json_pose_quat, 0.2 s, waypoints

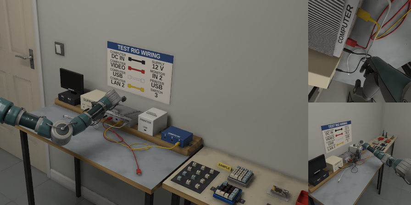R 252 -651 116, 88 46 -12, -19 10 -98, 12, tips 18 28 107, 18 66 108, 6 43 74, -10 40 66, -21 39 60. Base. Camera -1456 -391 903, 86 -32 -39, -33 -94 5
{"arm": {"position": [0.252, -0.651, 0.116], "rotation": [0.595, -0.604, 0.443, -0.291], "gripper": 0.012, "thumb": [0.018, 0.028, 0.107], "index": [0.018, 0.066, 0.108], "middle": [0.006, 0.043, 0.074], "ring": [-0.010, 0.040, 0.066], "little": [-0.021, 0.039, 0.060]}, "base": [0.000, 0.000, 0.000]}

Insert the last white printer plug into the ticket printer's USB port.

{"arm": {"position": [0.253, -0.651, 0.116], "rotation": [0.596, -0.604, 0.442, -0.291], "thumb": [0.018, 0.027, 0.107], "middle": [0.006, 0.044, 0.075], "ring": [-0.010, 0.041, 0.065]}, "base": [0.041, 0.018, -0.029]}
